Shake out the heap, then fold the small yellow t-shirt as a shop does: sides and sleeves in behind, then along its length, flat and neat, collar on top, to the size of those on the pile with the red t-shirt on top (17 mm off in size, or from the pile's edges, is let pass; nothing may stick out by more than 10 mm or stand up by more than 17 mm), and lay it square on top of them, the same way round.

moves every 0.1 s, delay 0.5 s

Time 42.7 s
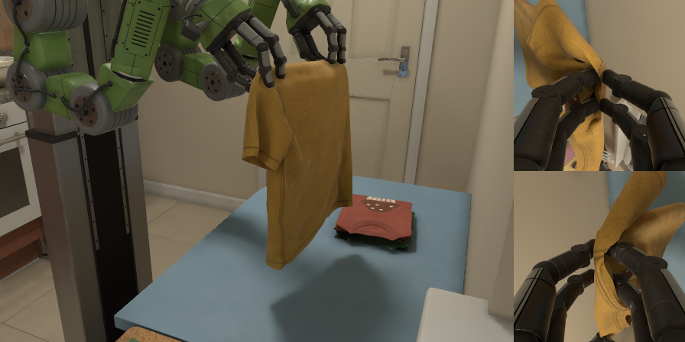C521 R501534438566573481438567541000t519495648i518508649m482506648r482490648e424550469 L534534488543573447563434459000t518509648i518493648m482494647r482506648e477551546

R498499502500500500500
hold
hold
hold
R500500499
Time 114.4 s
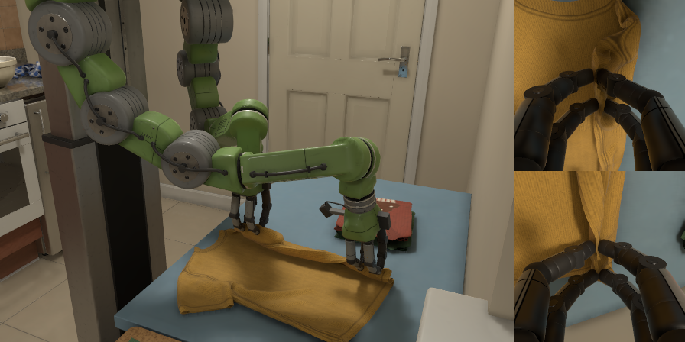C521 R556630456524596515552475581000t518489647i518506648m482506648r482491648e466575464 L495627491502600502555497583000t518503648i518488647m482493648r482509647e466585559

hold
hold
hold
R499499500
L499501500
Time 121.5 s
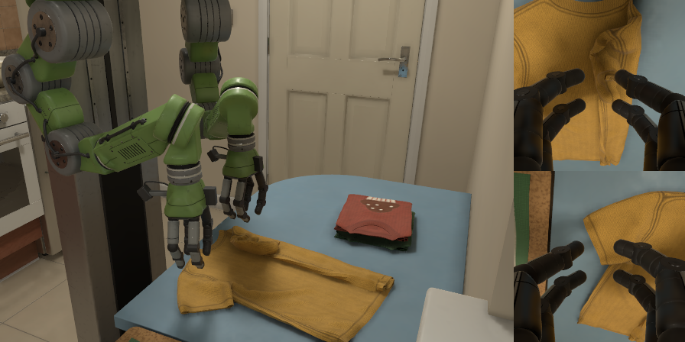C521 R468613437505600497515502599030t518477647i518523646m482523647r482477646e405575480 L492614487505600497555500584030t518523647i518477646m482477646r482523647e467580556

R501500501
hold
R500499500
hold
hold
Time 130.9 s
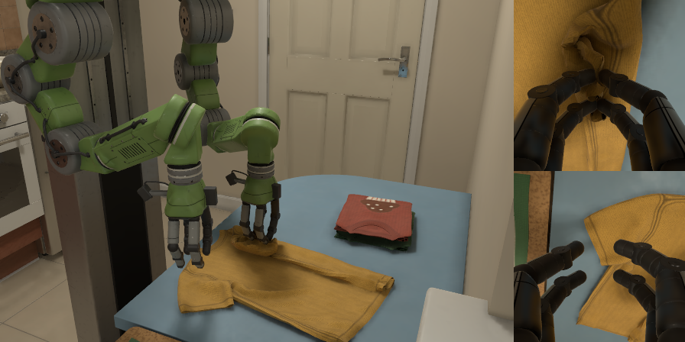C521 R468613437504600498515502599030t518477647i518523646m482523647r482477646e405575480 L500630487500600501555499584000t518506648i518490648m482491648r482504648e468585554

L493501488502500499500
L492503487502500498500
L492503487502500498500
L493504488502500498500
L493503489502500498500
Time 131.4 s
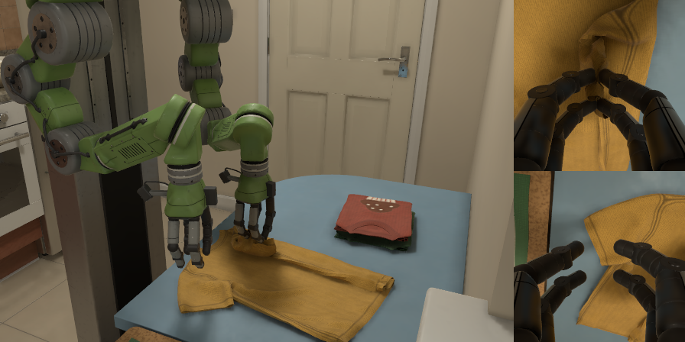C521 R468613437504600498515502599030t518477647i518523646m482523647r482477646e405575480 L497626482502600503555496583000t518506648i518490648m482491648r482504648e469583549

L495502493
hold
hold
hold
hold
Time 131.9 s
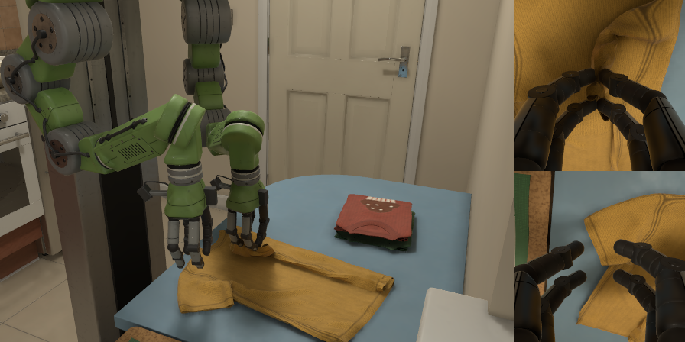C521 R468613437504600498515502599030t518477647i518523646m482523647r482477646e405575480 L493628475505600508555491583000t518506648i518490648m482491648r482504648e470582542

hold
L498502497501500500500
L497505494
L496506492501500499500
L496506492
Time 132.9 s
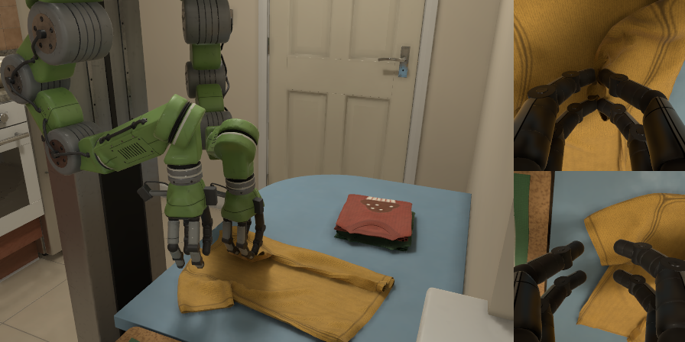C521 R468613437504600498515502599030t518477647i518523646m482523647r482477646e405575480 L492631471507599510555488583000t518506648i518490648m482491648r482504648e471583538

hold
hold
hold
hold
L500501502497500502500
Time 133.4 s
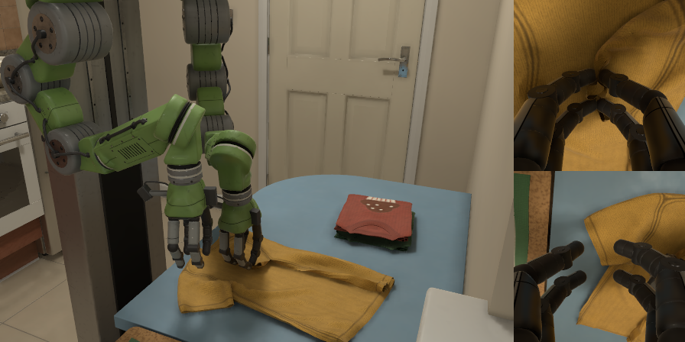C521 R468613437504600498515502599030t518477647i518523646m482523647r482477646e405575480 L491635468507599510554488583000t518506648i518490648m482491648r482504648e471585536

L501502504495500504500
L502503506493500505500
L502502506493500504500t500471481m500540472r500460470
L501501504t500481487i500531481m500529481r500472480
Lt500501496i500507494m500506494r500497494
Lt500515499i500489498m500488498r500516498
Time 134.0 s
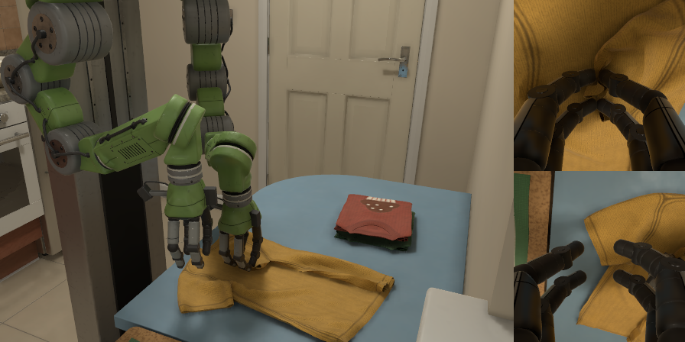C521 R468613437504600498515502599030t518477647i518523646m482523647r482477646e405575480 L491636468505600507555491583000t518506648i518490648m482491648r482504648e471586538

Lt500517499i500485499m500485499r500520499
Lt500517501i500483501m500482501r500521500
Lt500507501i500491501m500491501r500510501
Lt500501501i500498501m500498501r500502501
Lt500499500i500502500m500502500r500498500
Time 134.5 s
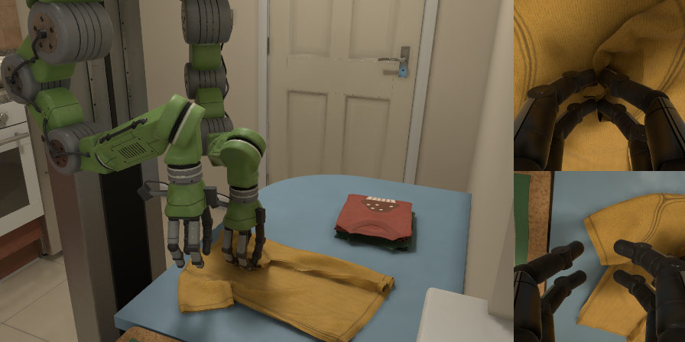C521 R468613437504600498515502599030t518477647i518523646m482523647r482477646e405575480 L491636470500600500555500584001t518508646i518491646m482491646r482506646e470588542

Lt500492498i500513497m500512497r500488497
Lt500486495i500521493m500520493r500480493
Lt500489497i500515495m500515496r500486496
Lt500495499i500506499m500506499r500495499
Lt500501501i500498502m500498502r500502502
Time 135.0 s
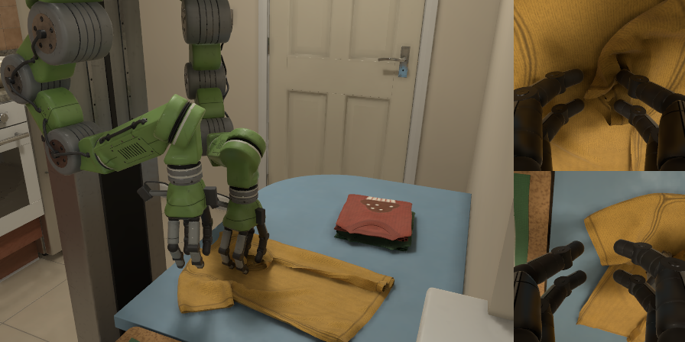C521 R468613437504600498515502599030t518477647i518523646m482523647r482477646e405575480 L491636470500600500555500584031t518524647i518477647m482476647r482524647e470588542

Lt500502502i500496503m500496503r500504503
Lm500496503r500504503
Li500497502m500496502
Lt500501501r500502501
Li500498501r500502501
L499494500i500498501
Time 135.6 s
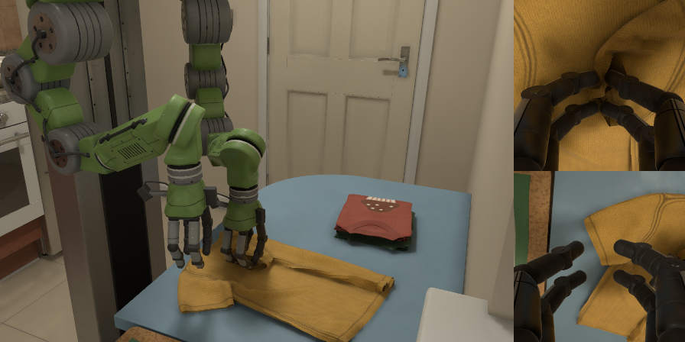C521 R468613437504600498515502599030t518477647i518523646m482523647r482477646e405575480 L491636470500600500555500584005t518513644i518492643m482491643r482510643e470588542

L499486500m500499501
L499480500r500501500
L499479500
L503474502499500499500t500501500i500498500m500498500r500502500
L509465506498500497500t500505500i500494500m500495500r500505500
L513459508497500496500t500508500i500490500m500491500r500508500
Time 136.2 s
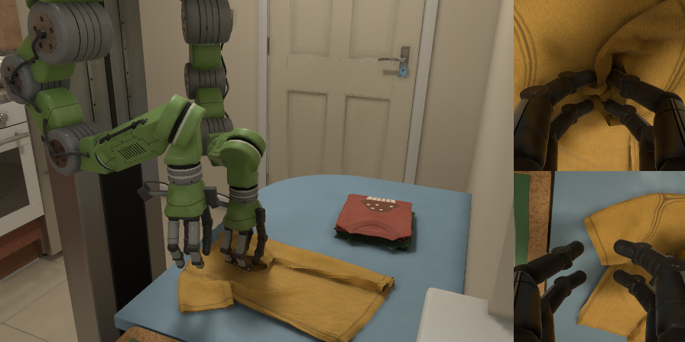C521 R468613437504600498515502599030t518477647i518523646m482523647r482477646e405575480 L491635469500600500555500584011t518515646i518488646m482487646r482514646e470587542

L514459508497500495500t500508500i500491500r500508500
Re500501500 L510471506498500496500e499479506
L504487503e499486503
Le500496501
hold
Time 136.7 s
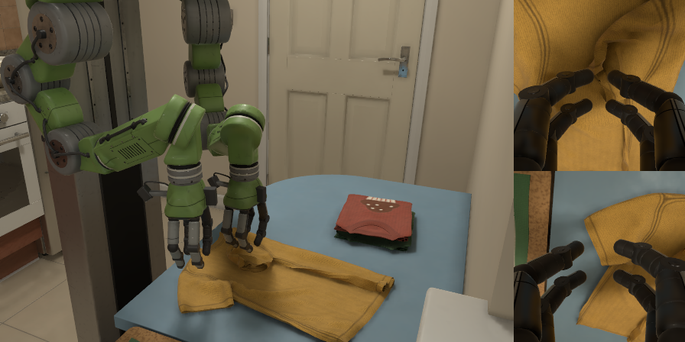C521 R468613437504600498515502599030t518477647i518523646m482523647r482477646e405575480 L494620471503600498555500584017t518518646i518484646m482483646r482517646e471581542

Rt500501500i500499500m500498500r500501500 Lm500501500
R499502501500503500500t500502499i500498499m500497499r500502499 L505502489i500501500m500502500r500499500
R499505501500506500500t500507498i500489497m500489497r500510497 L513506475499500499500t500492498i500512497m500513496r500488497
R499508500500508501500t500502500i500498500m500499500r500502500 L518509465t500498500i500502500m500502500r500498500
R499508499501508501500t500505499i500493498m500492498r500507498 L519510462t500495499i500508498m500509498r500492498
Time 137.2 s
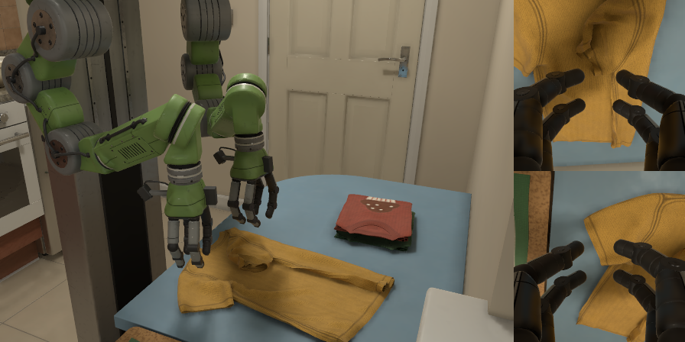C521 R468613437504600498515502599030t518477647i518523646m482523647r482477646e405575479 L497610473507600495555500583031t518524646i518477646m482477646r482524646e471576544

R498508500501508501500t500498501i500504502m500504501r500497502 L520510462499500499500t500503502i500496502m500495502r500504502
R498508501501509500500m500503501 L520509463t500501501
R498508501500509500500 L519509464498500499500
R498508501500508501500 L519509464
R498508501501508501500 L519509463498500498500
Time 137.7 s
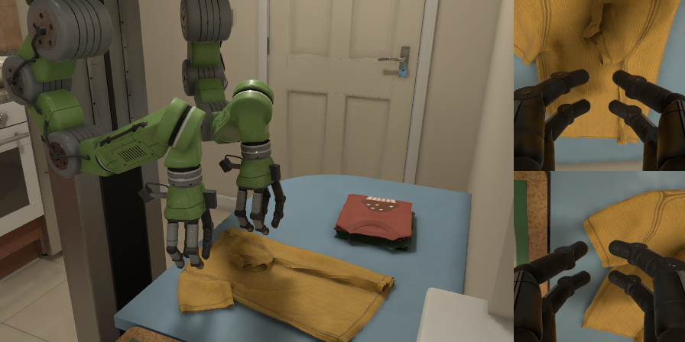C521 R468616437503600497523502597020t518481646i518517645m482517646r482482645e405577479 L503613462508600495555499584022t518520645i518482645m482483645r482518645e475576531

R498508500501508501500 L520509463
R498507500501508500500 L519510463
R498507501501509500500 L520509463498500499500
R498508501500509501500 L520509463
R499507501500508501500 L519509464498500498500
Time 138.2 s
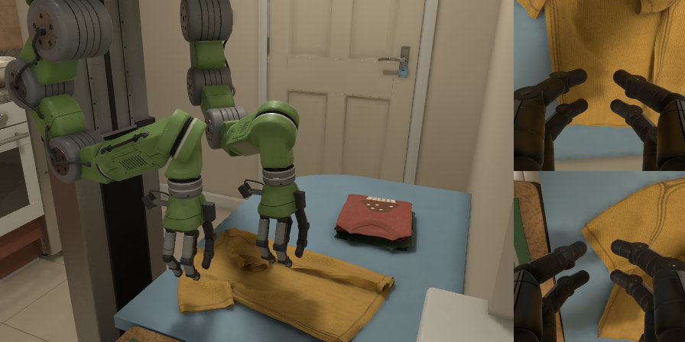C521 R467620437502600498538501593024t518480646i518520647m482520647r482480647e405579480 L514619442509599495555499584026t518521646i518479647m482479647r482521647e482574514

R499505501500506500500 L513506475
L505502489
L501500499498500500500
hold
hold
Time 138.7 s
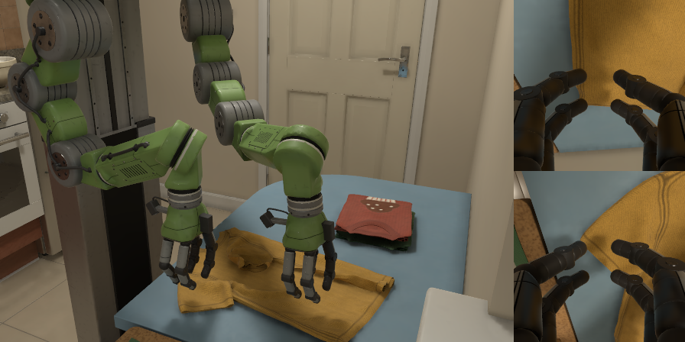C521 R466625437500600499552500586024t518480646i518520647m482520647r482480647e405582480 L525624422511599494555499584026t518521646i518479647m482479647r482521647e490562496

hold
R499508499 L499507498i500501500m500501500r500499500
R498515499 L497514496499500499500t500496499i500507498m500507498r500493498
R498518499 L496517495t500498500i500501500m500501500r500498500
R498518499500500500500 L497516496499500499500t500496499i500506498m500506498r500494498
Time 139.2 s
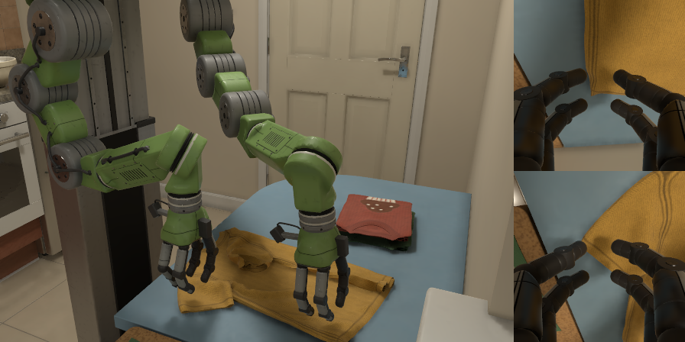C521 R466625437500600500555500583024t518480646i518520647m482520647r482480647e405582480 L527626417511599493555500584026t518521646i518479647m482479647r482521647e491560493

R498515500 L498513498t500501501i500498501m500498501r500502501
R499512501 L499512501
R500511502 L500510502
R500510501 L500508501
R500506501 L500506501i500499500
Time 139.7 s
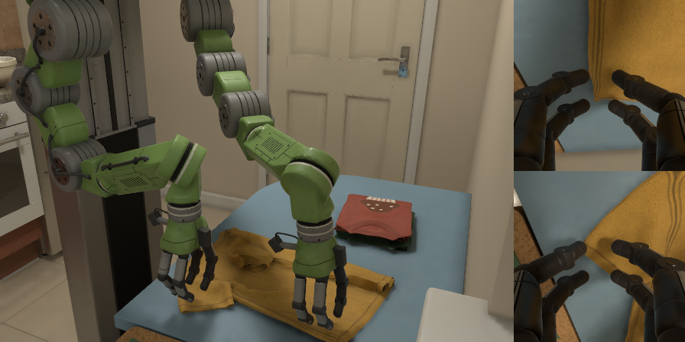C521 R466631436500600500555500583024t518480646i518520647m482520647r482480647e404585480 L526631415512599492555500584020t518519646i518483646m482483646r482517646e491560492

hold
L499501502
Rt500502500i500498500m500498500r500503500 Lt500497500i500503500m500503500r500497500
Rt500504500i500496500m500496500r500505500 Lt500495500i500505500m500505500r500495500
Lt500495500i500505500r500495500
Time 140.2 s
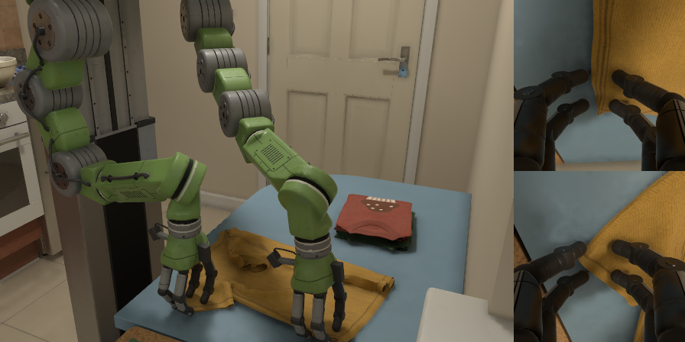C521 R466638436500600500555500583024t518480646i518520646m482520646r482480647e404587481 L526637414513599492555500584022t518519647i518481647m482481647r482519647e491558490

Rt500504501i500496501m500496501r500505500 Lt500495500i500505500m500505500r500495500
Rt500504501i500497501m500496501r500505500 Lt500495500i500505500m500505500r500494500
Rt500505500i500496501m500496501r500505500 Lt500495500i500505500m500505500
Rt500506500i500496500m500495500r500505500 Lt500495500i500506500m500505500r500494500
Rt500506500i500495500m500495500r500505500 Lt500495500i500506500m500505500r500494500
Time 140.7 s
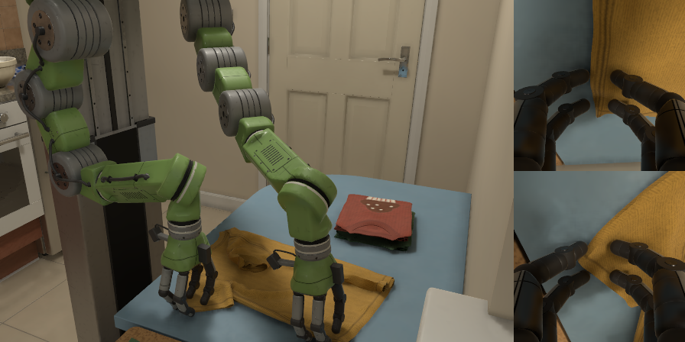C521 R466638436501600500555500583019t518483646i518517646m482517646r482483647e404587481 L526637414513599492555500584016t518516646i518484647m482484647r482516647e491558490

Rt500505500i500495500m500495500r500505500 Lt500496500i500506500m500505500r500494500
Rt500506500m500496501r500506500 Lt500496500i500506500m500505500r500494500
Rt500506499i500496500m500496500r500506499 Lt500495500i500507499m500506500r500494499
Rt500506499i500496500m500495500r500507499 Lt500499499i500508499m500507499r500494499
Rt500506499i500495500m500499499r500508499 Lt500492496i500512495m500510495r500489495
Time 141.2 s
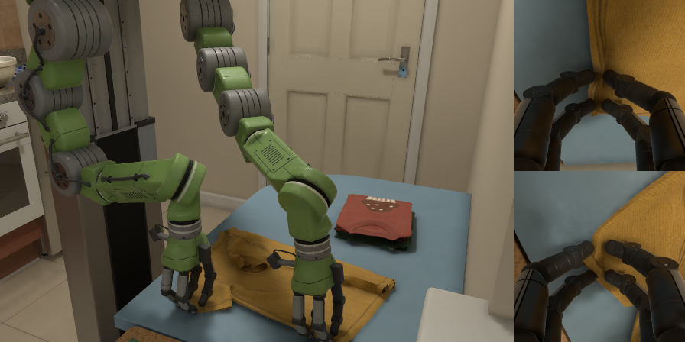C521 R466638436501600500555500583006t518490647i518512646m482511646r482490647e404587481 L526637414513599492555500584003t518509646i518490647m482491647r482509647e491559490

Rt500506497i500493497m500492497r500509496 Lt500481490i500527485m500525485r500474485
Rt500517491i500478489m500477488r500524487 Lt500472484i500537474m500536475r500463474
Rt500526483i500465477m500464477r500536475 Lt500470482i500540471m500539472r500460471
Rt500529481i500461474m500460473r500539471 L500501502t500470482m500538472
Ri500463475 Lr500461471
Rt500526483m500464475r500537473
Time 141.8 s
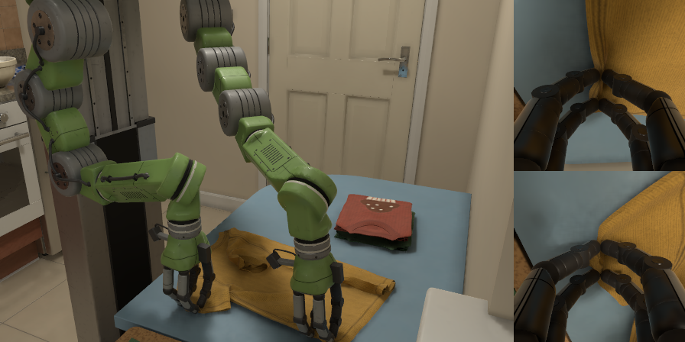C521 R466638436501600500555500583000t518495648i518509648m482509648r482493649e404587481 L526637414513599491555500584000t518509648i518493648m482494648r482505648e491558490

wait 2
R500498502t500522486i500468479m500468479r500533477
R500494503t500505494i500486491m500487491r500513490
R501491504t500485499i500510499m500512499r500487498
R502490504t500482500i500519501m500521501r500478500
R502493504t500480501r500480501
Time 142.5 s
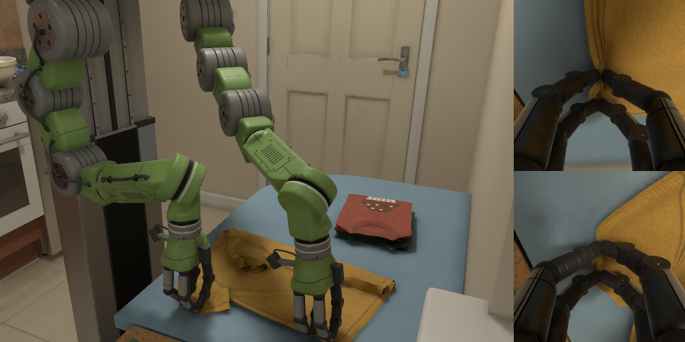C521 R466638436500600500555500583000t518498646i518507646m482505646r482496647e404587481 L526637414513599491555500584000t518508647i518493648m482495647r482504647e491559490

R502497504i500514502
R502499504t500494501
R502500504
R502500504
R502499504
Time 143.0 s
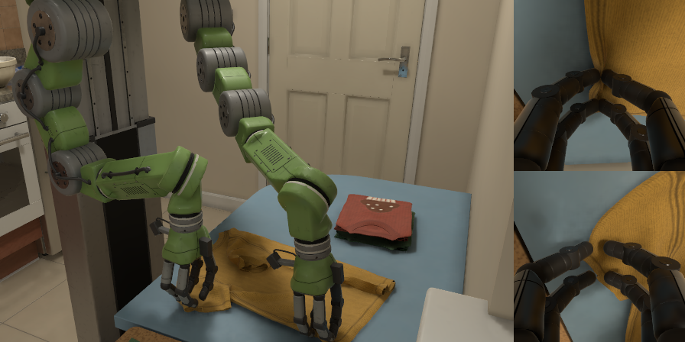C521 R466635437500600500555500583024t518480646i518520646m482521646r482480646e404586480 L526637414513599492555500584000t518508647i518493648m482495647r482504647e491559490

R502499504
R502500504
R502500503
R502500503
R501503503
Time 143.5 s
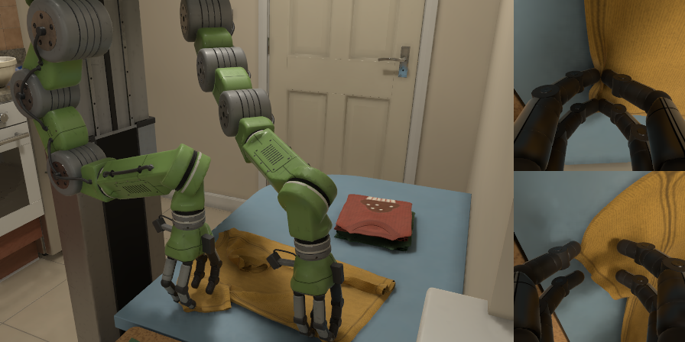C521 R467634439500600500555500583036t518474647i518526647m482526647r482474646e404586480 L526637414513599492555500584000t518508647i518493648m482495647r482504647e491559490

R500507502
R500508501
R500508501
hold
hold
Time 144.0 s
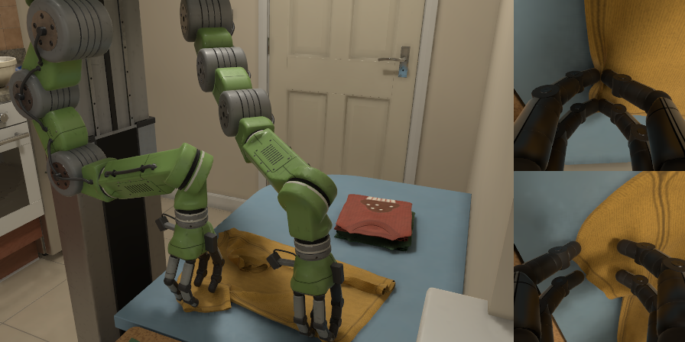C521 R468635440500600500555500583036t518474647i518526647m482526647r482474646e404587480 L526637414513599492555500584000t518508647i518493648m482495647r482504647e491559490

R499501501
hold
Rr500499501
hold
Rt500503500i500498500m500498500r500502501
R500501502t500506500i500495500m500495500r500505500
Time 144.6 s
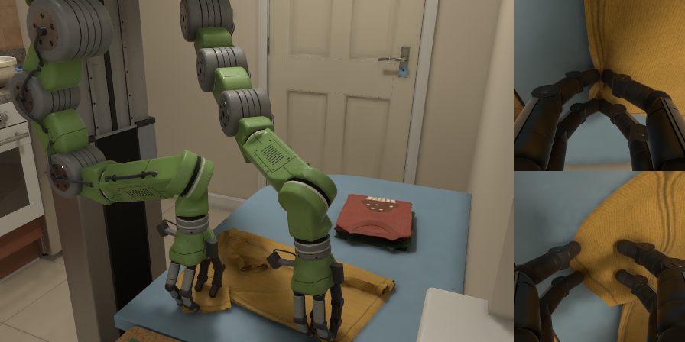C521 R468638440500600500555500583036t518474647i518526647m482526646r482474646e403588480 L526637414513599491555500584000t518508647i518493648m482495647r482504647e491559490

hold
R501501503t500506500i500495500m500495500r500505500
R501501503t500506500i500495500m500495500r500505500
R501501503t500506500i500495500m500495500r500505500
R501501503t500506500i500496500m500496500r500505500
R501501503t500506500i500496500m500495500r500504500
R501501504t500506499i500496500m500496500r500504500
Rt500506499i500496500m500496500r500504500
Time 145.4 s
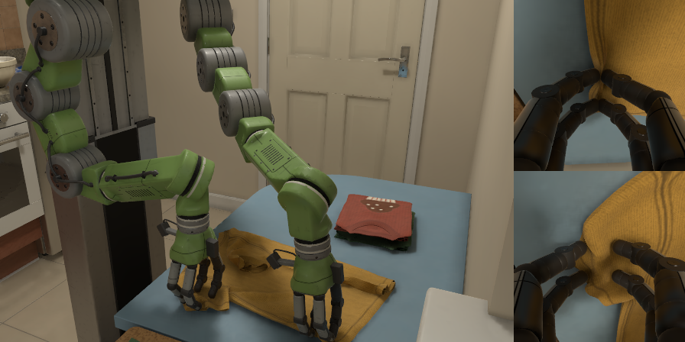C521 R469638441500600500555500583024t518481647i518521646m482521646r482479646e403588480 L526637414513599491555500584000t518508647i518493648m482495647r482504647e491559490

R500501503t500505500i500496500m500496500r500504500
R501501503t500504500i500496500m500496500r500504500
R501501503t500504500i500496500m500496500r500504500
Rt500505500i500496501m500496501r500504501
Ri500495500m500496500r500504500
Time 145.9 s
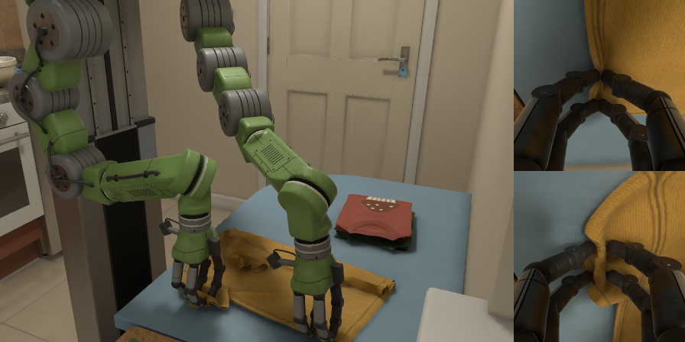C521 R470638442500600500555500583008t518490646i518514646m482514646r482486646e403588480 L526637414513599491555500584000t518508647i518493648m482495647r482504647e491559490

Rt500501499i500494500m500495500r500504500
R499502502i500498499m500493499r500506499
hold
Ri500497499m500497499r500502499
Rt500512495i500483493m500483492r500516492
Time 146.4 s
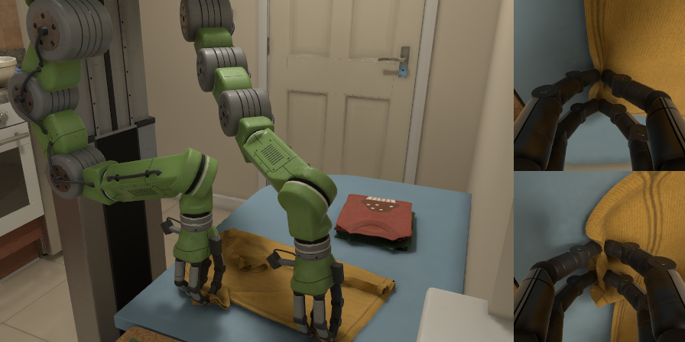C521 R470638443500600500555500583002t518494648i518512648m482510647r482491647e403588480 L526637414513599491555500584000t518508647i518493648m482495647r482504647e491559490

Rt501522488i500469483m500470482r500529482
R500498502t501528482i500461474m500461472r500539473 L500499502
R501493503m500462473r500538474 L501496503
R501488504 L501494503
R502485505 L501492504499500500500t500477488i500533480m500531481r500469480
R502484505 L501491504t500483492i500524487m500522488r500477487
R502485505 L501491504t501484493i500522489m500520490r500479489
R504485507 L503492504498500501500i500522488m500520489
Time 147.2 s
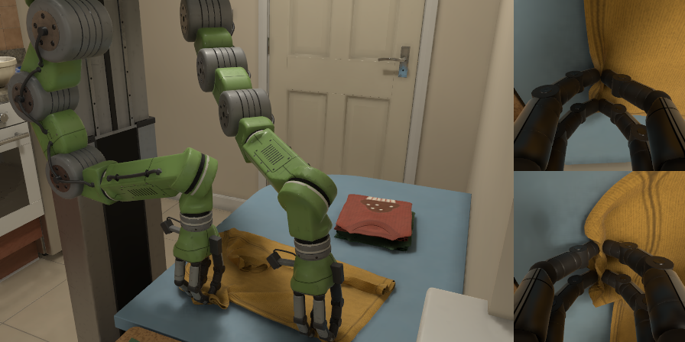C521 R470637443500600500555500583000t518494647i518510647m482508647r482492647e403587479 L526637415513599492555500584000t518508647i518493648m482495647r482504647e491559491

R507485511 L504493508497501502500m500521489
R508485514 L506491509497501502500
R509485515 L506492510497500502500
R510484515 L506492510496500503500
R510484515 L505492511496500503500
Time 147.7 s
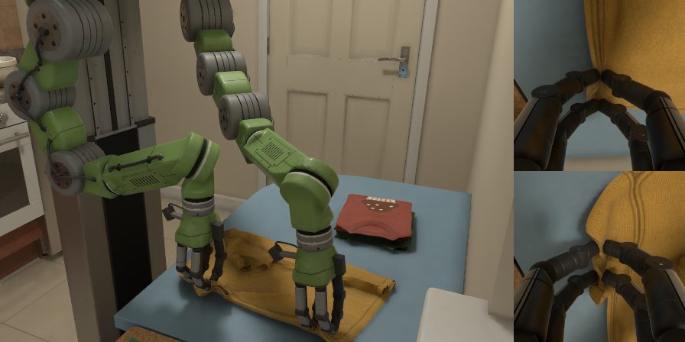C521 R471630445500600500555500583000t518494647i518510647m482508647r482492647e404585479 L527633416512599490555501584000t518508647i518493648m482494648r482504648e491562494

R510489516 L506493510497500502500
R510494517 L506496511497501502500
R511497518 L507498511497501503500
R512498518 L507499511497500503500
R512499518 L507498511497500503500
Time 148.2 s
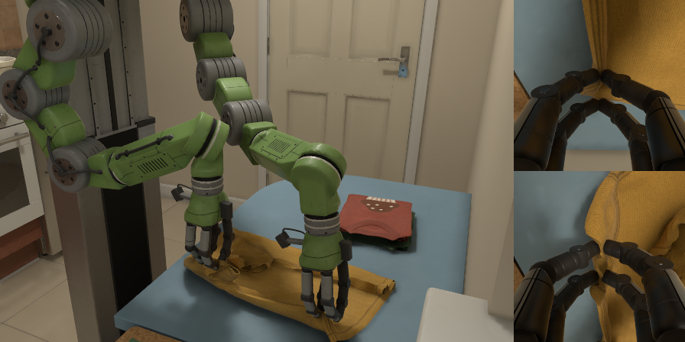C521 R476622452500600500555500583000t518494647i518510647m482508647r482492647e407582477 L530629420508598484555509583000t518508648i518493648m482494648r482505648e492568501

R511499518 L506498512497500503500
R511501519501500500500 L507500512497500503500
R511506519502500499500 L508503512498501503500
R512509518502500498500 L508504512498501503500
R512510518502500498500 L508504513498500503500
